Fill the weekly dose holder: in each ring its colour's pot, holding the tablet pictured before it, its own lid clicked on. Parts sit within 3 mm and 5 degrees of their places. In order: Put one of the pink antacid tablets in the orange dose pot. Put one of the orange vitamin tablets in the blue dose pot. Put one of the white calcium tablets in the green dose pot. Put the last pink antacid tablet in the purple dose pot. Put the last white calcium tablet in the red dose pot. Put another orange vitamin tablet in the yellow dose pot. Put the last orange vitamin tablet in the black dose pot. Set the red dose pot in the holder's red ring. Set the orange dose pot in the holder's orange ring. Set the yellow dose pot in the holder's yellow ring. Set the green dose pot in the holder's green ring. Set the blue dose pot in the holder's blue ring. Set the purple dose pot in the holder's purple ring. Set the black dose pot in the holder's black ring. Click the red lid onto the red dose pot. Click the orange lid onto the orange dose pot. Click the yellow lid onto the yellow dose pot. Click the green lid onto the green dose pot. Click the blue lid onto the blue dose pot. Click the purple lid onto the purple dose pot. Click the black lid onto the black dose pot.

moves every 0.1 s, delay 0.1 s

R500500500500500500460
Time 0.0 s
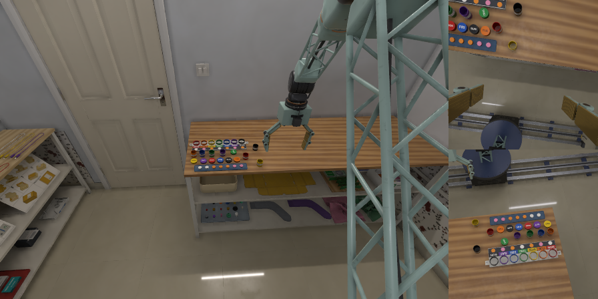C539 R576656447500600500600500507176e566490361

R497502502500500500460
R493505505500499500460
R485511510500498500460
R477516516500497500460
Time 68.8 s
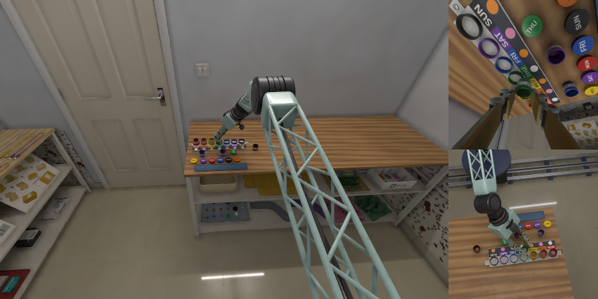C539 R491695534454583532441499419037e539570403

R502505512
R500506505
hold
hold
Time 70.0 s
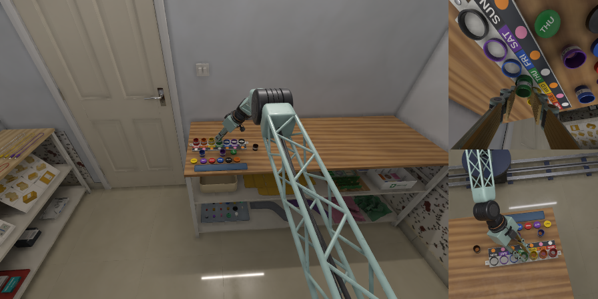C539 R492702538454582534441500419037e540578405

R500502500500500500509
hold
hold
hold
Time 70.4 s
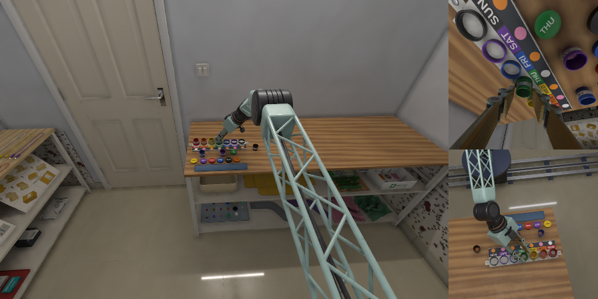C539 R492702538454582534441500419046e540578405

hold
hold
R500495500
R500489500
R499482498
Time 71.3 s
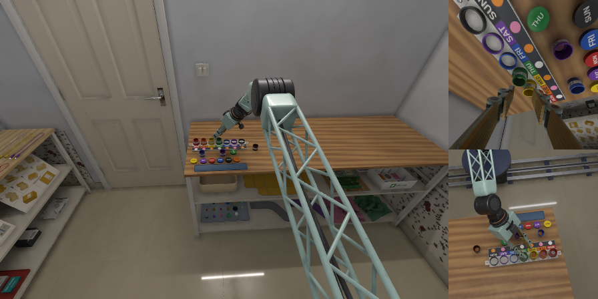C539 R487693532453581535441500419046e537563402

R469500463
R469503462
R469504463
R472504467
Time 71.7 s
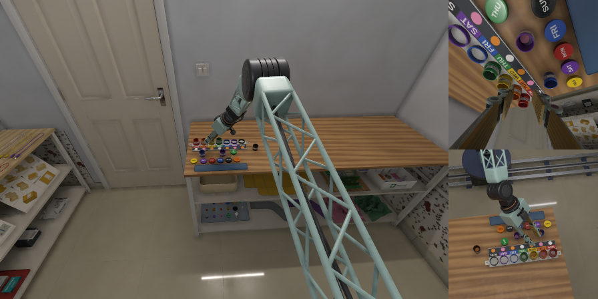C539 R475693518454581536440501420046e530552398

R476504472
R482506479
R487507485
R494508492
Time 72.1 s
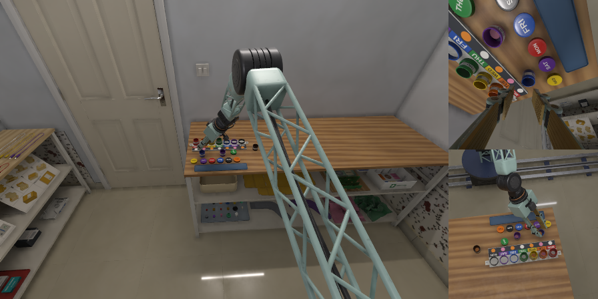C539 R465696506454582535440501420046e522545393

R499507497
hold
hold
R500500500
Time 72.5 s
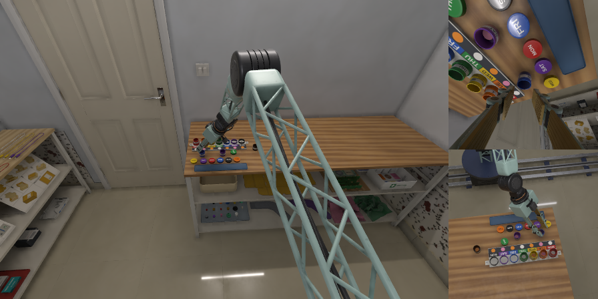C539 R465698505454582534441500419046e521546394

hold
hold
hold
R500505500
R500511500
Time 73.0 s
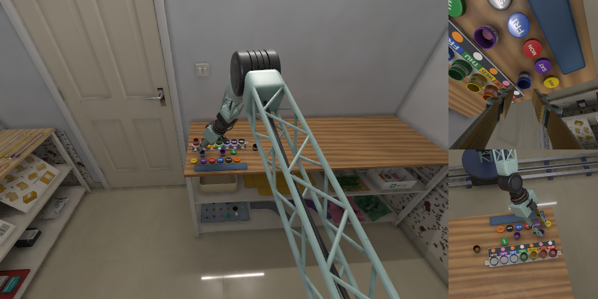C539 R465698505454582534441500419046e521547394

R500514501
R500513501
R500509500
R500505500
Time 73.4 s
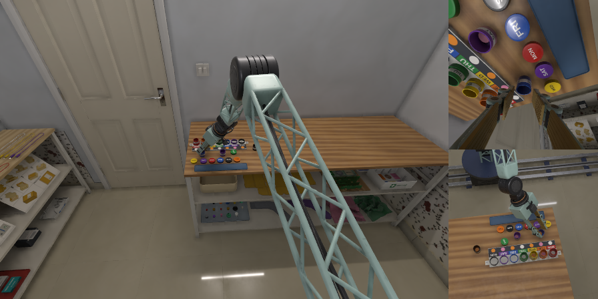C539 R465704505454582534441500419046e521551396

R500502500
hold
R500501500500500500487
hold
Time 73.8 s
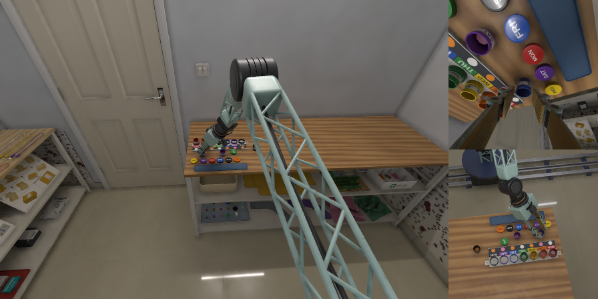C539 R465705505454582534441500419046e521551396

R500500500
hold
R500499500
R501495501500500500495
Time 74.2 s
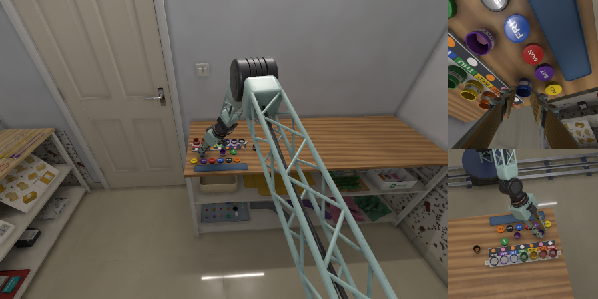C539 R465705505454582534441500419037e521551396

R504490503
R512484509
R520481516
R524481522498500497500
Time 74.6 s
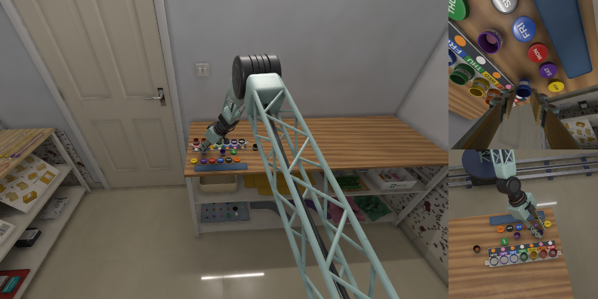C539 R470699509454582534441500419037e525549396

R525483524497500494500
R526486526496500493500
R527486527497500493500
R528488528497500492500
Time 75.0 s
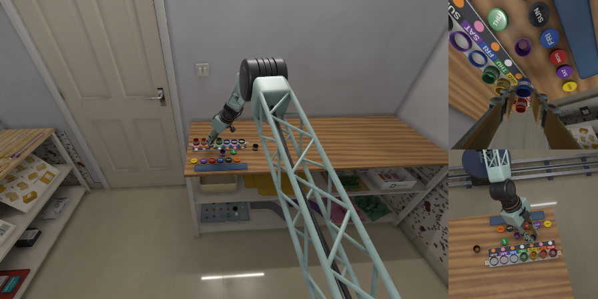C539 R480692519460587529441500419037e528552397

R527489527497501493500
R530490526500501498500
R533494526504501504500
R533500524506500508500
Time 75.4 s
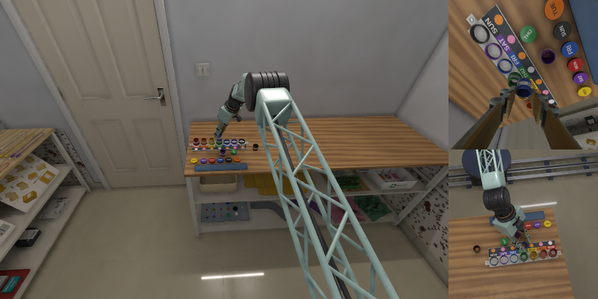C539 R495687532466590526441501419037e536564402

R530509522506500509500
R521518515506500509500
R513522508506501508500
R506519504505501505500
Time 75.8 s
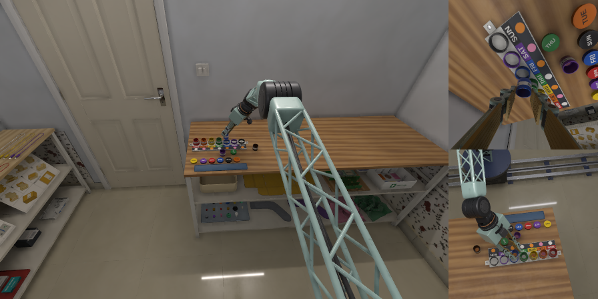C539 R505693539455583532441500419037e547572404

R501513501
R499506499
R499501499
hold
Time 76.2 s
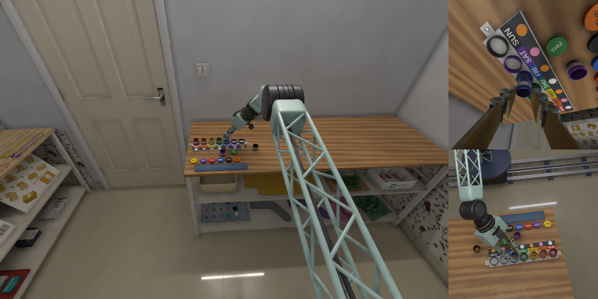C539 R505697539454582534441500419037e548573405

hold
R500505500
R501509500
R500511501500500501500
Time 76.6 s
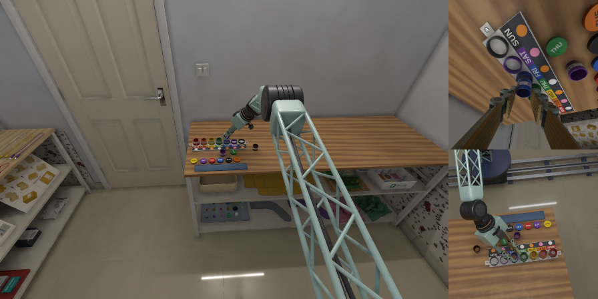C539 R506699539454582534441500419037e548575405

R500510500
R500509500
R500506500500500500510
R500502500500500500508
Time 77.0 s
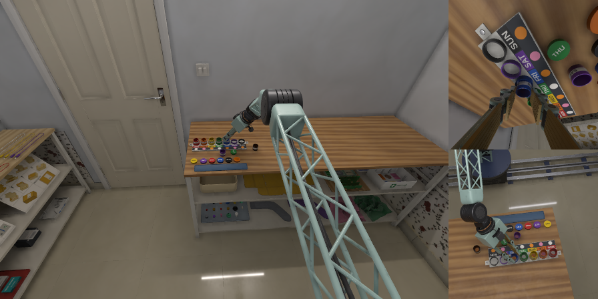C539 R505702539453582534441500419037e548579406

R500500500
hold
R500499500
R500495500
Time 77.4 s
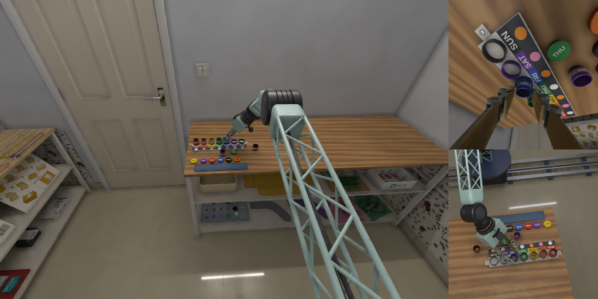C539 R506702539453582534441500419046e548578406

R500489500
R500481498
R499478493
R495482480
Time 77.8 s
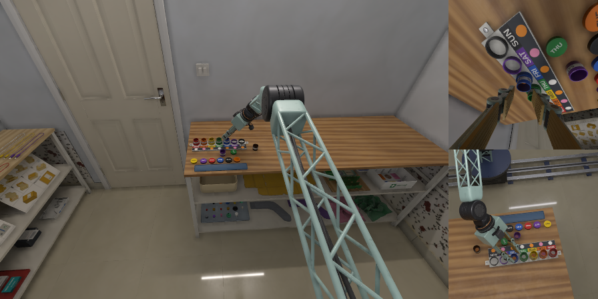C539 R505695537453581534441500419045e548571404

R492490466
R491497457
R491502454
R491505457
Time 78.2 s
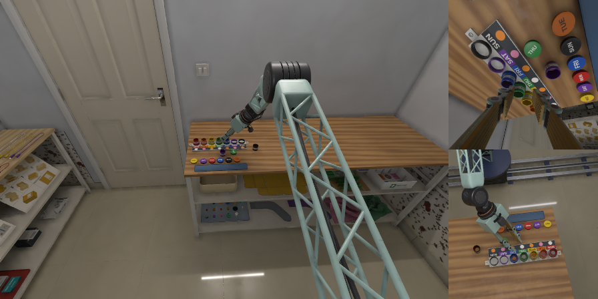C539 R502693521453581536440501420045e545550399

R491506463
R493507472
R495507480
R497508490
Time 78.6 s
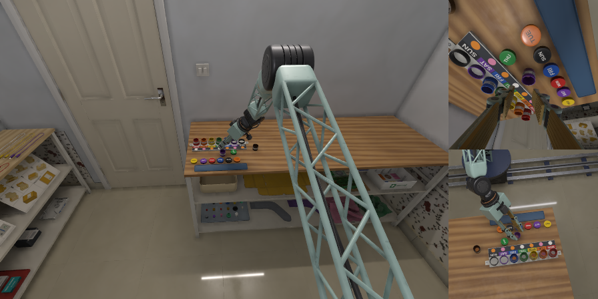C539 R499696508454581536440501420045e543543395

R499508497
R500506500
hold
hold
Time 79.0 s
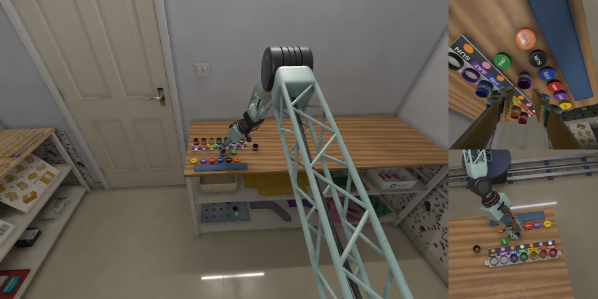C539 R499698507453582534441500419045e543544396

hold
R500505500
R500511500
R500514500
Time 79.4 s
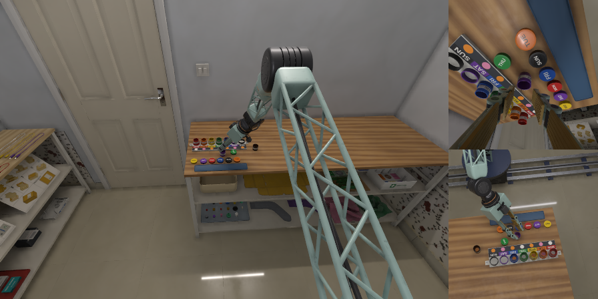C539 R499700507453582534441500419045e543546397

R500513500
R500510500
R500507500
R500502500
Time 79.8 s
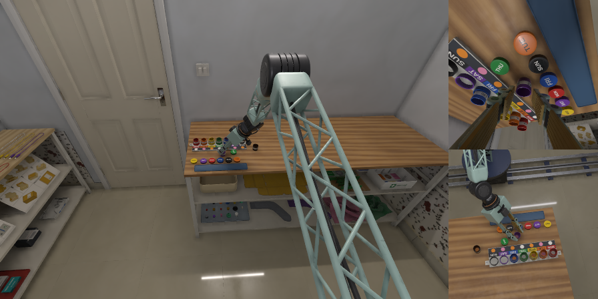C539 R499705507453582534441500419045e543549398

hold
hold
R500500500500500500488
hold
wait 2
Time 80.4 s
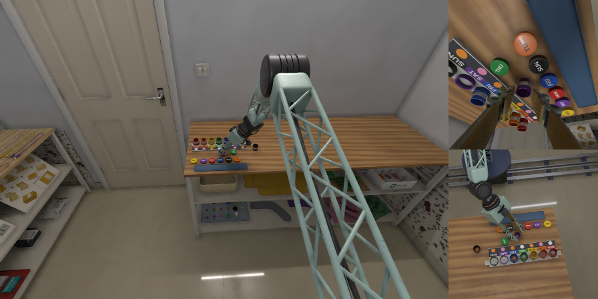C539 R499705507453582534441500419038e543549398

hold
hold
R500497500500500500495
R500492500
R502487504
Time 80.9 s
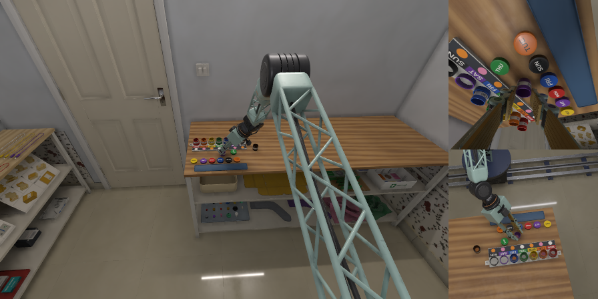C539 R499703507453582534441500419037e543548398

R507484510
R512484519501500498500
R516483527505500495500
R517485531507500493500
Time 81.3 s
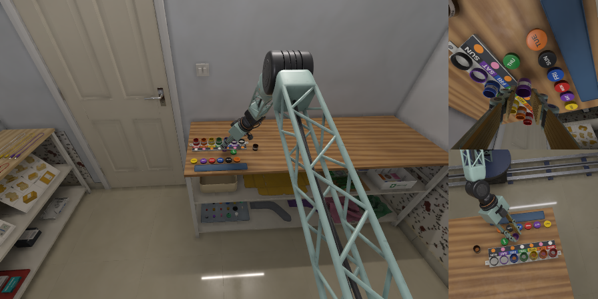C539 R503696515456582536442504419037e545547397

R518485532508501492500
R519486533509501491500
R519487533509501491500
R519492533
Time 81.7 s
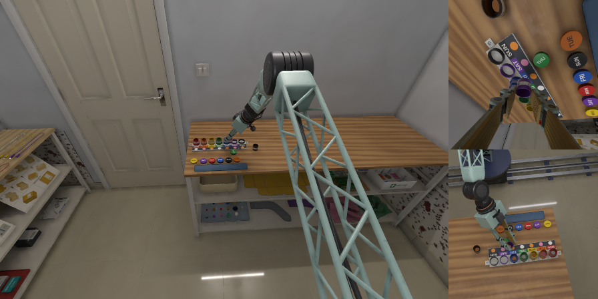C539 R512690529466583544443519420037e545548398

R518498531500501502500
R516506525496501507500
R510516514495500509500
R504519507495500510500
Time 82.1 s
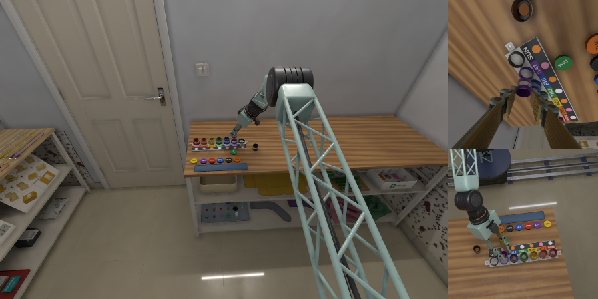C539 R518692539462584539442511419037e551564403

R502515504495500510500
R501509502496500507500
R501504501498500504500
hold
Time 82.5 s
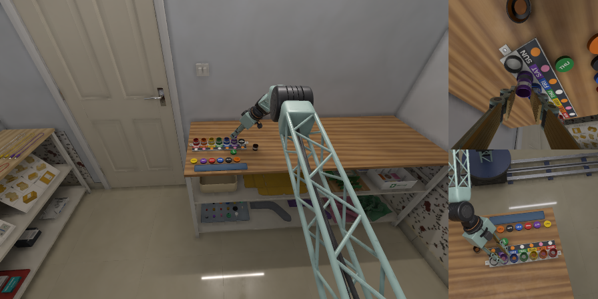C539 R519697540454582533441500419037e556576405

hold
hold
R499505499
R499509499
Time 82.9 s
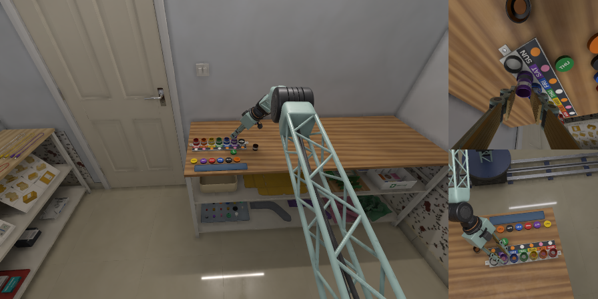C539 R519697540453582533441499419037e556576405

R500511500
R500510500
R500508500
R500505500501500500510
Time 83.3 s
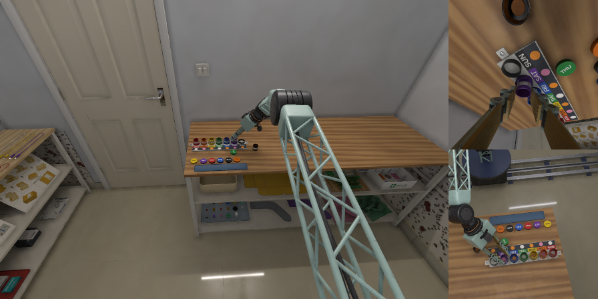C539 R519702540453582534441499419037e556580406

R500502500500500500508
hold
hold
R500499500
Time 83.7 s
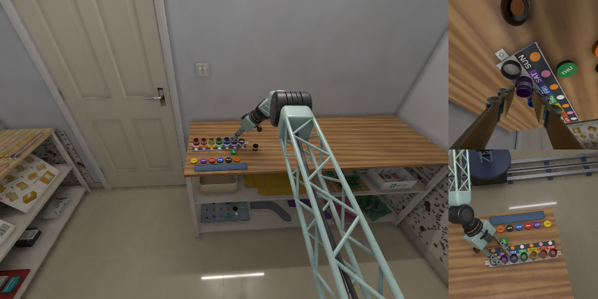C539 R519703540453582533441499419046e556580406

R500494500
R501489499
R505485497
R512485495
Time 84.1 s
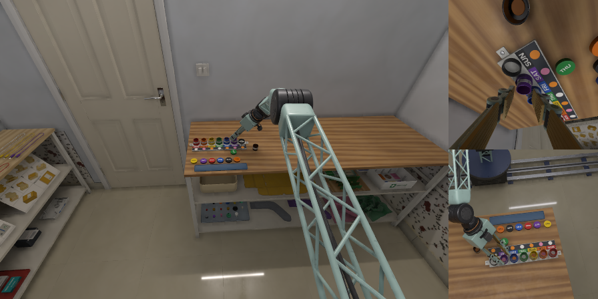C539 R520698539453582534441500419046e557576405

R524489489500500500500
R536493483
R544498479
R545501478
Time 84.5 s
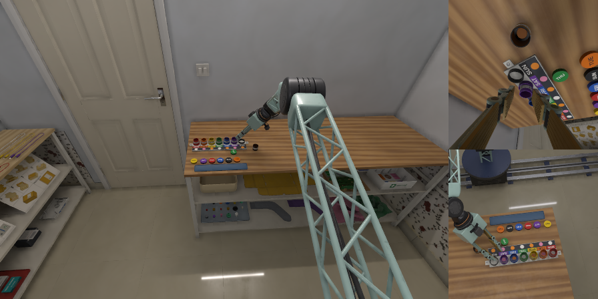C539 R534695533454581535440501420046e565565402

R543503478
R539502481
R532503485
R524504488
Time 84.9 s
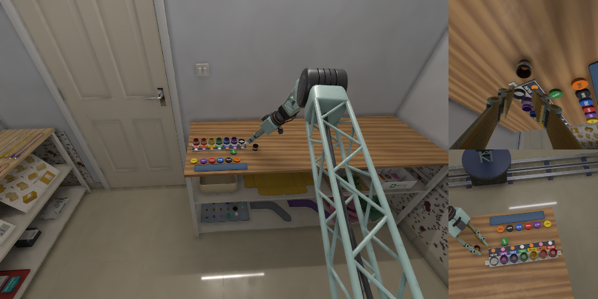C539 R551696524453581535441500420046e576559400

R515505493
R506505497
R501504499
hold
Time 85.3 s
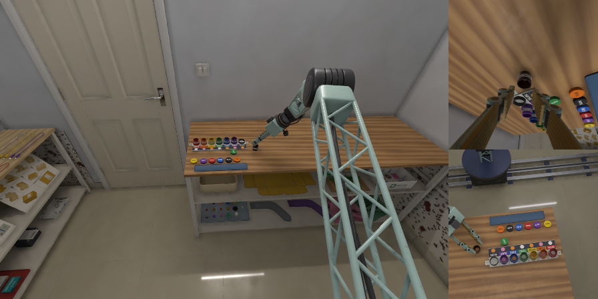C539 R555698522453581534441500419046e579560399

hold
hold
R500506500
R500511500
R500514501
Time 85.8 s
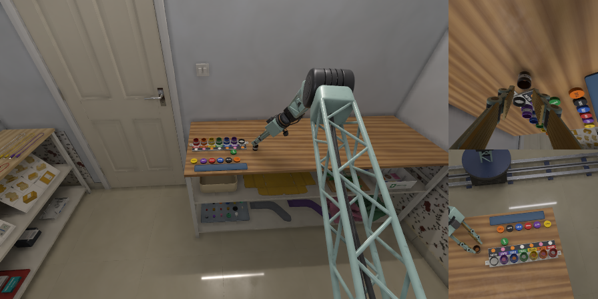C539 R555700522453582534441500419046e579561400

R500513500
R500510500
R500506500
hold
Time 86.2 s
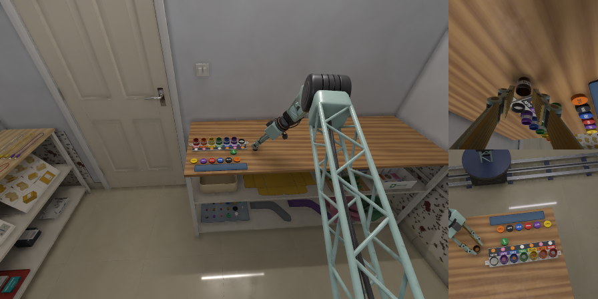C539 R555705522453582534441500419046e579565401

hold
hold
R500500500500500499488
hold
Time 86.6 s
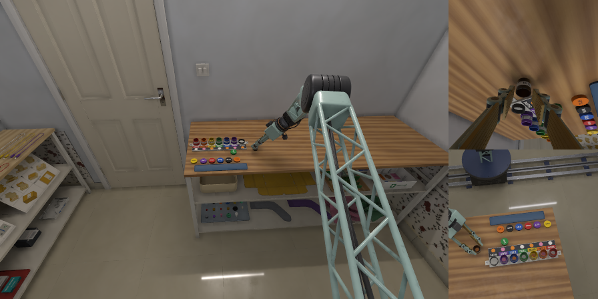C539 R555705522454582534441500419046e579565401

R500500500500500500500
hold
hold
hold
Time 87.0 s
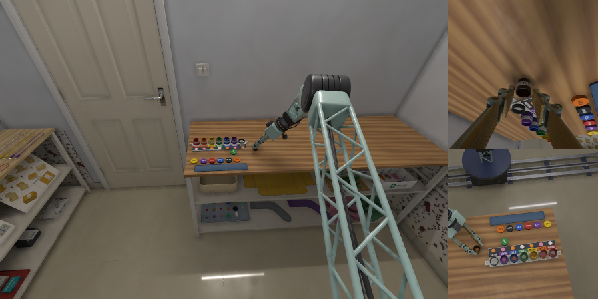C539 R555705522454582534441500419045e579565401

hold
hold
R499499501
R497494502500500500495
R494489505
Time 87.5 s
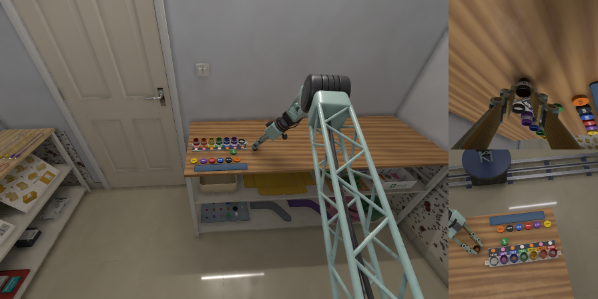C539 R555704523453582534441500419037e578564401

R483484514
R472482523
R464482528
R463484529
